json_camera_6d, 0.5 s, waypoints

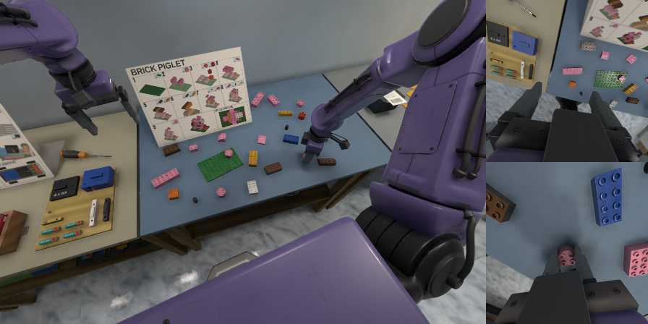R 255 -22 747, 0 54 84, 34 -79 51, 30. L -330 -101 486, 0 54 84, 92 -32 21, 94. Base. Camera 637, 0 -54 -84
{"right": {"position": [0.255, -0.022, 0.747], "rotation": [-0.941, -0.285, 0.180, 0.337, -0.794, 0.506], "gripper": 0.030}, "left": {"position": [-0.330, -0.101, 0.486], "rotation": [-0.382, -0.779, 0.497, 0.924, -0.322, 0.206], "gripper": 0.094}, "base": [0.000, 0.000, 0.000]}

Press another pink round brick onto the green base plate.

{"right": {"position": [0.202, -0.047, 0.703], "rotation": [-0.890, -0.386, 0.242, 0.455, -0.752, 0.477], "gripper": 0.020}, "left": {"position": [-0.330, -0.101, 0.485], "rotation": [-0.382, -0.779, 0.497, 0.924, -0.322, 0.206], "gripper": 0.094}, "base": [0.000, 0.000, 0.000]}
